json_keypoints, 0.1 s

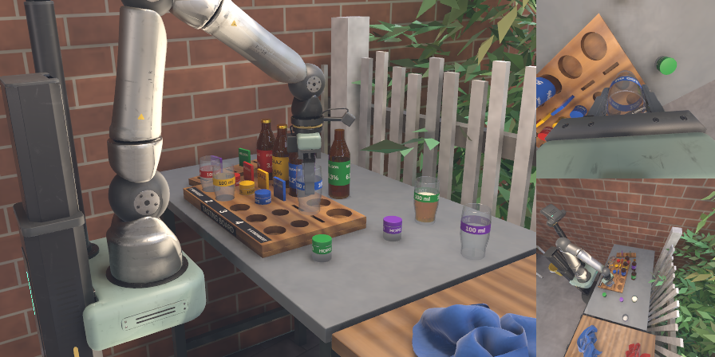R 400 -56 129, 1 -1 -100, -50 -87 0, 56. Base. Camera -235 -1000 522, 47 83 -32, 86 -50 -3
{"arm": {"points": [399.0, -55.3, 249.0, 418.5, -23.3, 128.9, 381.0, -88.9, 129.1]}, "base": [0.0, 0.0, 0.000]}

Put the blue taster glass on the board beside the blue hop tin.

{"arm": {"points": [368.4, -10.2, 251.0, 386.4, 20.2, 131.0, 351.2, -41.2, 131.0]}}
